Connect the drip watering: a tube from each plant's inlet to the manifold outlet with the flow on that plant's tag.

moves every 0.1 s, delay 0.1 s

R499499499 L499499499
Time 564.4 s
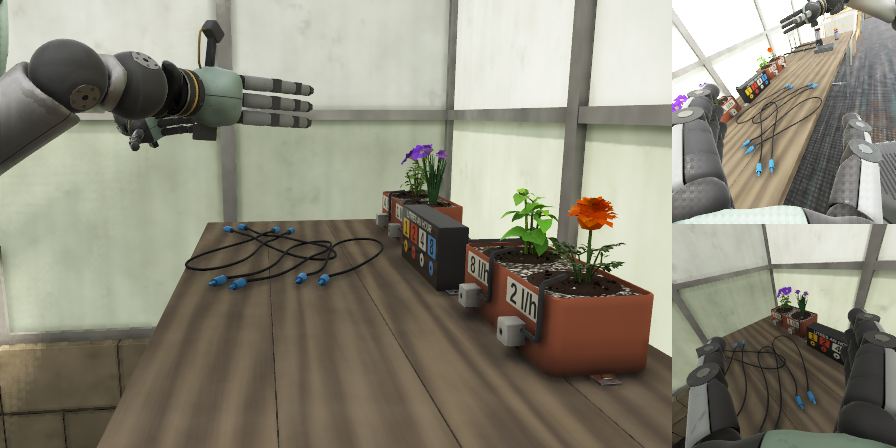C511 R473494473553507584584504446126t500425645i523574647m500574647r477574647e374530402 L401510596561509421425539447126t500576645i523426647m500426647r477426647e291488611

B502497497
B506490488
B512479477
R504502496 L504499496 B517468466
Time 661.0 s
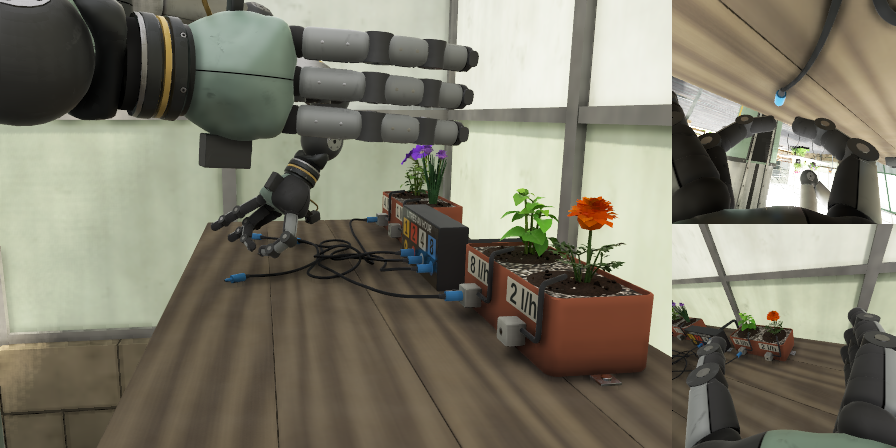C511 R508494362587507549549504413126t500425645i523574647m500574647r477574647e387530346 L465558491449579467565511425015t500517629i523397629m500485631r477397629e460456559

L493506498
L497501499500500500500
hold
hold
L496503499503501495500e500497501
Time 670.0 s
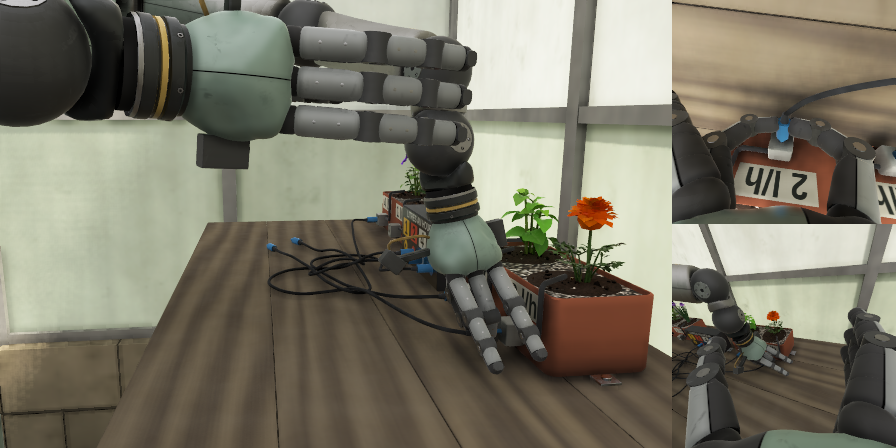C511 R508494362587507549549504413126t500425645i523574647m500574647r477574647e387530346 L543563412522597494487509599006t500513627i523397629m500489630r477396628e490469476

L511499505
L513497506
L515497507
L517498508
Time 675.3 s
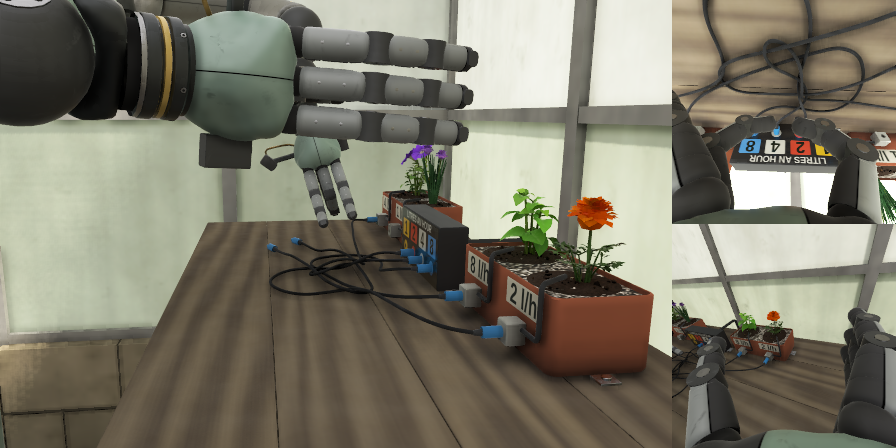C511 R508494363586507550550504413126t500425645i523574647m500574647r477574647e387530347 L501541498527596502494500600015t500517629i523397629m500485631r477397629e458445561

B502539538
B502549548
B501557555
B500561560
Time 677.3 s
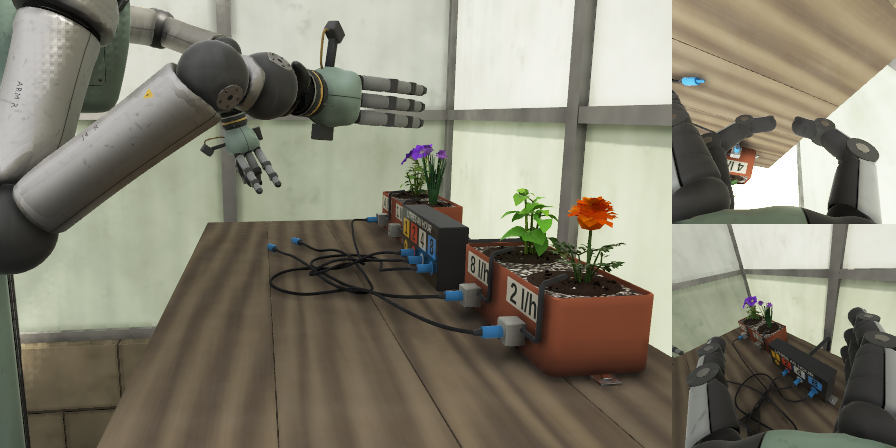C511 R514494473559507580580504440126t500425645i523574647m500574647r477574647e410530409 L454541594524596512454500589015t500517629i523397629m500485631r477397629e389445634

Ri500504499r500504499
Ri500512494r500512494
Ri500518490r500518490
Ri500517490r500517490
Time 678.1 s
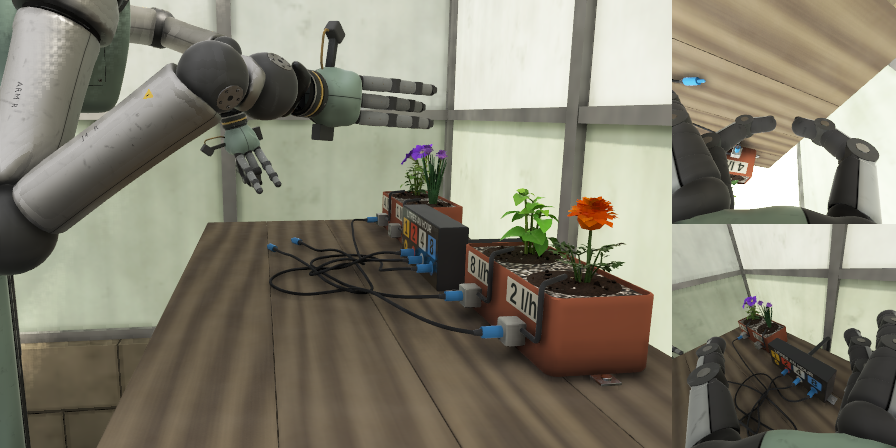C511 R514494473559507580580504440126t500424645i523598632m500574647r477598632e410530409 L454541594524596512454500589015t500517629i523397629m500485631r477397629e389445634

R499499500t500501500m500499500 L499499500
R496502507496497496500t500505500m500496500 L500500507
R493507517490494492500t500508500m500492500 L502500517
R490511528484489486500t500510500m500490500 L503500528501499499500
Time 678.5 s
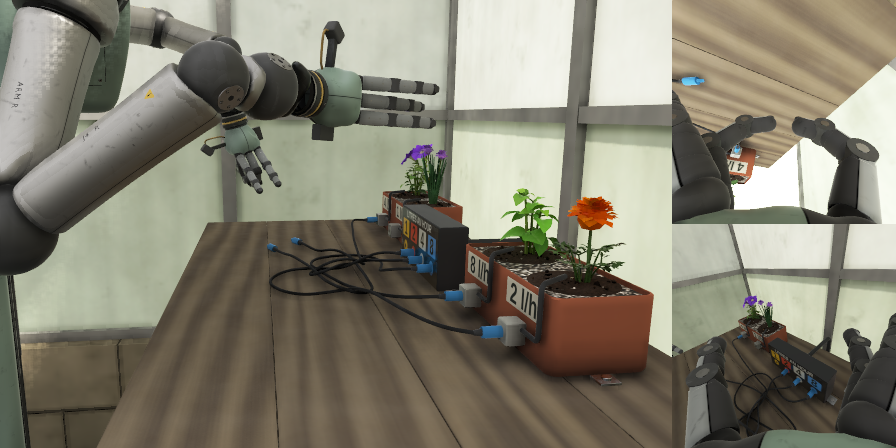C511 R513495475557508582582498443126t500427645i523602629m500571647r477602629e411530409 L454541596524596513454500589015t500517629i523397629m500485631r477397629e386445635

R487513535480484480500t500510500m500490500 L504500537502499497500
R487514535478482477500t500509500m500490500 L505500542504497493500
R487513533478481475500t500507499m500490499 L505498545506495488500
R487513531479479474500t500506499m500489499 L505496546508494486500
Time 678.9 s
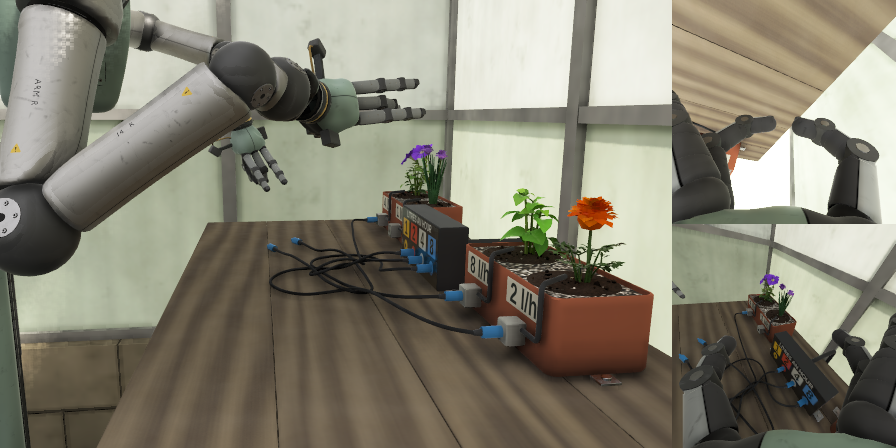C511 R508502490541519589586458469102t500439646i523602629m500558647r477602629e424528404 L457541613531594517451500587015t500517629i523397629m500485631r477397629e373448636

R488512529481478473500t500506500m500489500 L505495545509493485500
R490512527483477473500t500507500m500489497e543485485 L505495544509493486500e470506498
R490512526485477473500t500508500m500489493e544482486 L505495541509494488500
R490512525487476473500t500509500m500489489 L505495534507496491500
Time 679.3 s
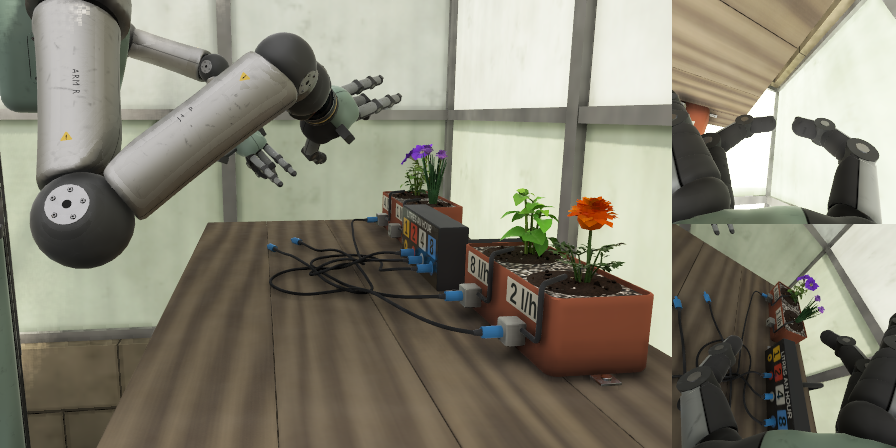C511 R504507502524531592568427507084t500444645i523602629m500546646r477602629e437525400 L459540631545584530444500583015t500517629i523397629m500485631r477397629e362451636

R490511525488475473500t500509498m500490487e546483499 L503496526505497494500
R491511524489474473500t500509495m500490491e547478497 L501497515503498496500
R491511523490474473500t500509492m500490495e544481504
R490511523492473473500t500509489m500490498e543481510 L499499499
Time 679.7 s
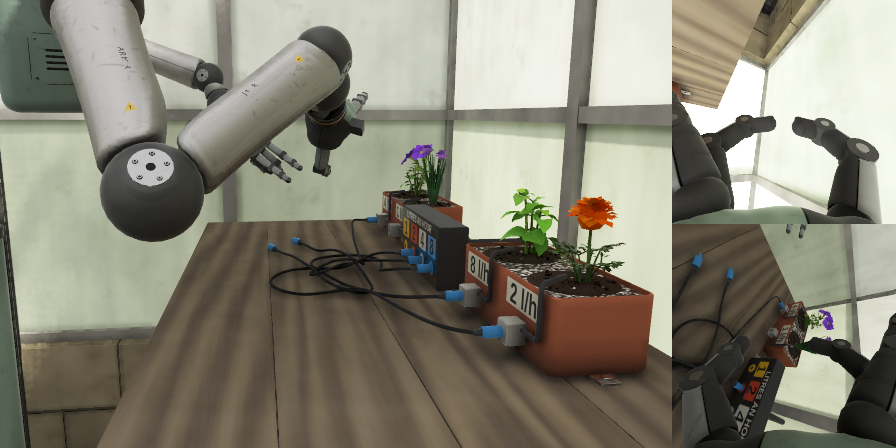C511 R499513513505543590525412540059t500455644i523602629m500531632r477602629e456517398 L461538643551577539440500580015t500517629i523397629m500485631r477397629e356452636

R490511523494473473500t500509488m500490500e541481514
R491512522495472474500t500510491m500493500e540480517
R491513522496471474500t500508495m500495500e538481523
R491513522497470475500t500507499m500495500e535482526
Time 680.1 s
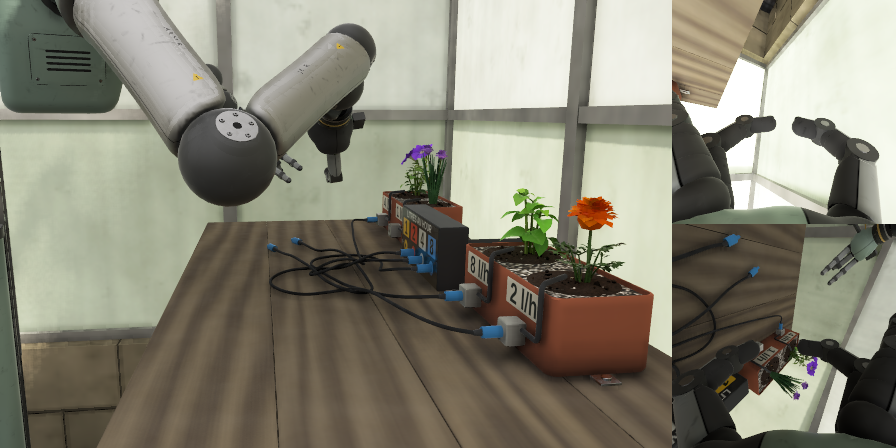C511 R495518524488554584470418549036t500467630i523602629m500520631r477602629e474508403 L461538643551576539439500580015t500517629i523397629m500485631r477397629e356452636

R490513523498469475500t500506500m500497500e532483530
R490514523499470476500t500507501e530480530
R490516523500469477500t500506500e528480532
R491517522501468477500t500505500e526481535
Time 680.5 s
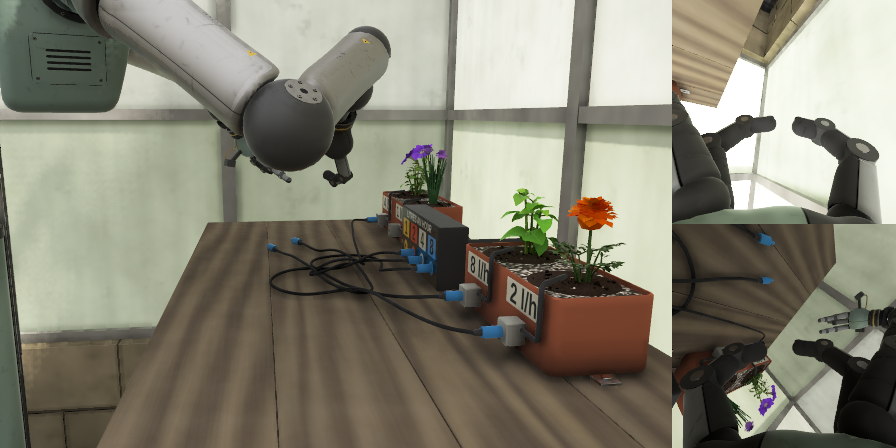C511 R491526535473565571421443522023t500476629i523602629m500516631r477602629e491498418 L461538643551576539439500580015t500517629i523397629m500485631r477397629e356452636

R490519522502467478500t500505500e522483538
R491522522502468479500t500505500e519482539
R491524523503467480500t500502499i500499501m500495498r500499501e516482541
R491527522503469482500t500500499i500501500m500499500r500501500e513483541
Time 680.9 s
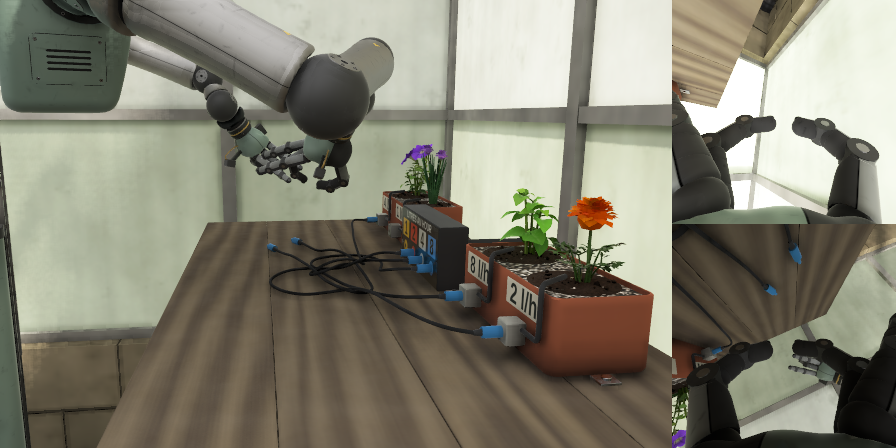C511 R488534544465572559407468483018t500480629i523602629m500516631r477602629e498492430 L461538643551576539439500580015t500517629i523397629m500485631r477397629e356452635

R491530521502473485500t500500499m500499499e508488542
R492535518501480491500t500502500m500502501
R493538516500488496500
R496534509
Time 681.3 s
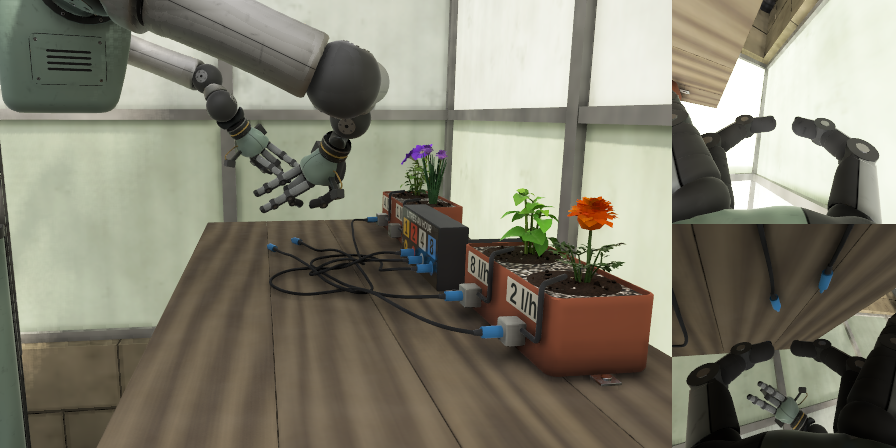C511 R484550554459579545418488444015t500482629i523602630m500515630r477602630e501489451 L461538643551576539439500580015t500517629i523397629m500485631r477397629e356452635

R498526503
R499514500
R499504499
hold
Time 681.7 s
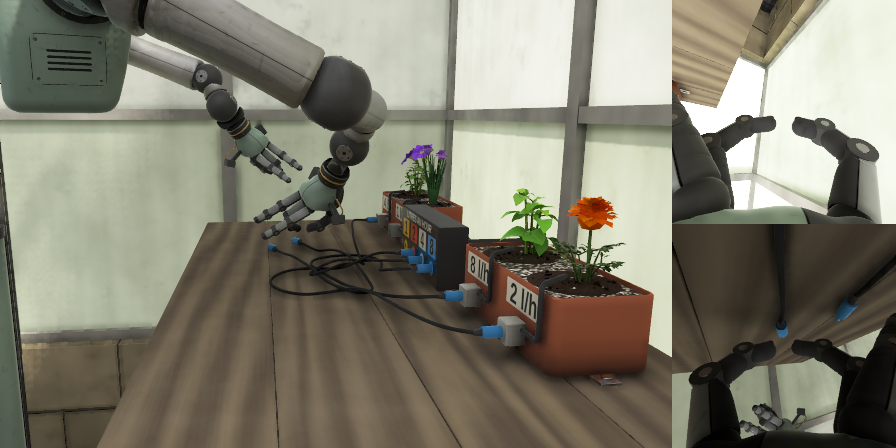C511 R483560556458579544419489443015t500483629i523602630m500515631r477602630e500492453 L461538643551576539439500580015t500517629i523397629m500485631r477397629e356452635

hold
hold
hold
L500498498
R499498498500499500500 L500498497
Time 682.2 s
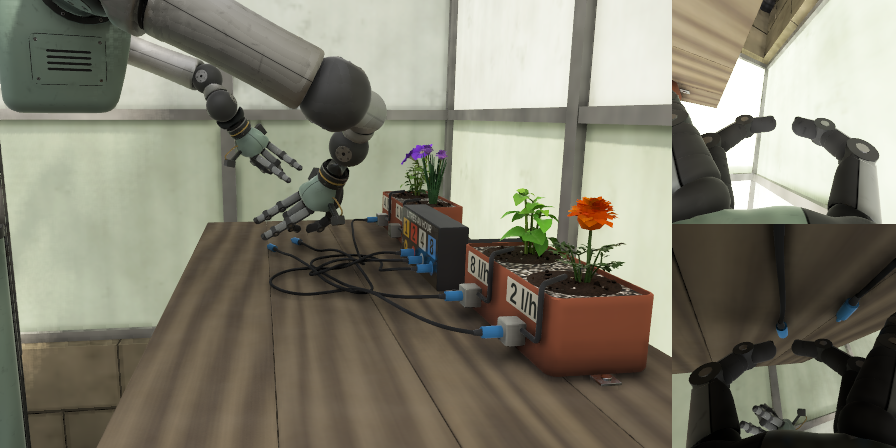C511 R483560556458579544418489443015t500483629i523602630m500515631r477602630e500492453 L461538643551576539439500580015t500517629i523397629m500485631r477397629e356452635

hold
L500499498
hold
hold
R497502502496500495500
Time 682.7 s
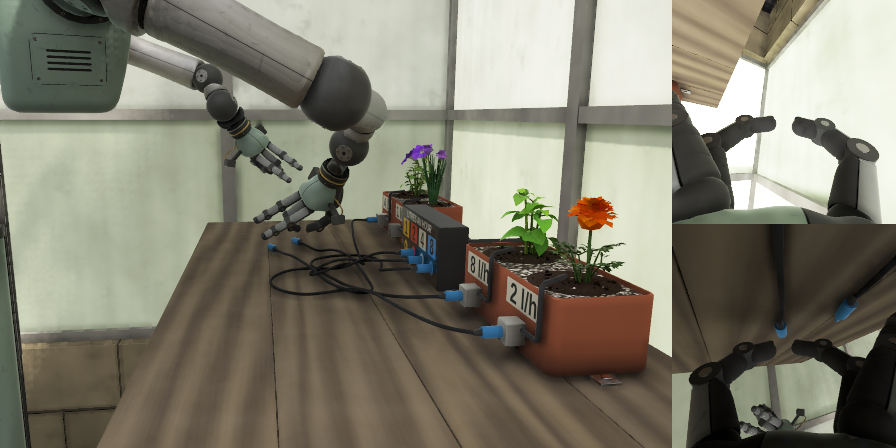C511 R483560556458579544419489443015t500483629i523602630m500515631r477602630e500491453 L461538642551576539439500580015t500517629i523397629m500485631r477397629e356452636

R494504505491499491500
R494505506489498488500
R495507505487498487500
R496509503488499488500
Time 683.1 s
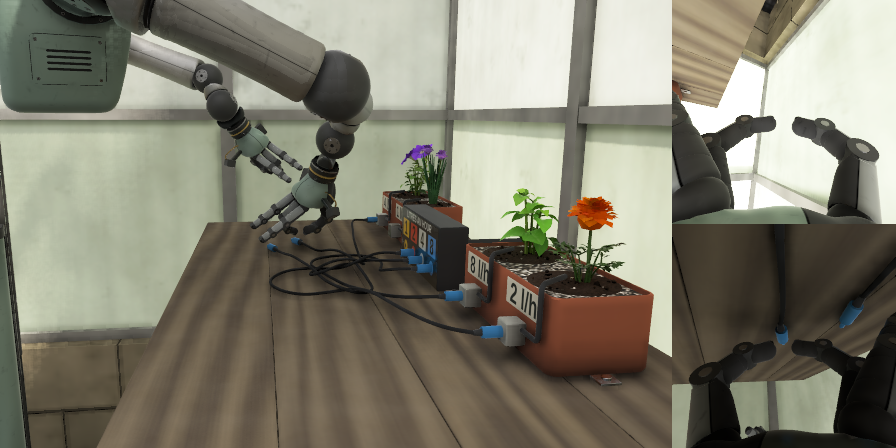C511 R481563559471591530419492442015t500483629i523602630m500515631r477602630e499488465 L461538643551576539439500580015t500517629i523397629m500485631r477397629e356452636

R496509502490499489500e495487533
R497510500494499494500e497489522
R499511500e498495512
hold
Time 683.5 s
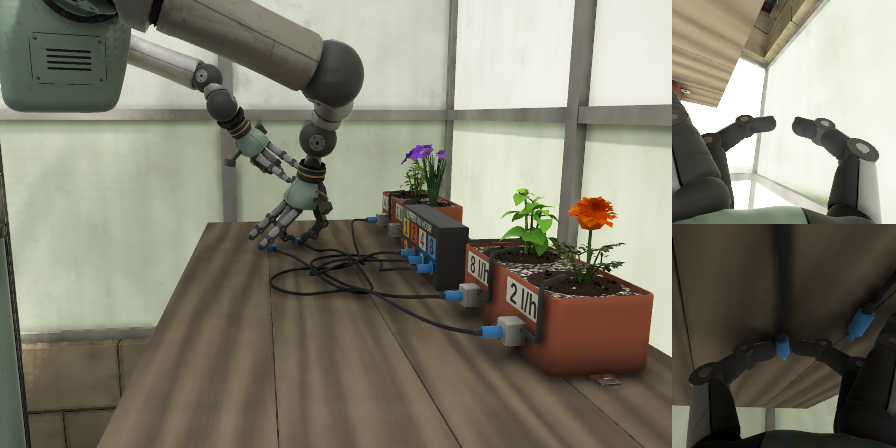C511 R480568559479596520419494442015t500483629i523602630m500515631r477602630e498484474 L461538642551576539439500580015t500517629i523397629m500485631r477397629e356452636

R500501499
R499501498500500500500t500499501
hold
Rt500500501m500498500
Rt500504501m500495500
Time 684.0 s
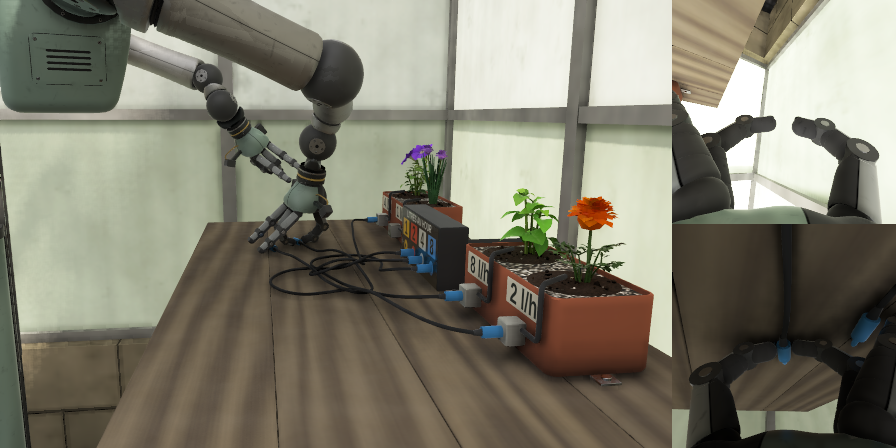C511 R480568560480596520419495442014t500484628i523602630m500515631r477602630e498484474 L461538642551576539440500580015t500517629i523397629m500485631r477397629e356452636

R499501497
Rt500501501m500499500
R499501497t500507495i500499501m500485490r500499501
Rt500516488i500496503m500472477r500496503
